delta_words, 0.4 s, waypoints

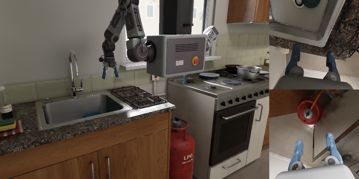R 397 365 1473, 0 100 0, 18 0 98, 63. L -154 238 1123, 0 100 0, 87 0 49, 72. Base. Camera 616, -1 28 96, 100 2 0

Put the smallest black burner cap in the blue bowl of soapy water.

R right 158 away 54 tipaway 0 L right 0 tipaway 0 B500500500
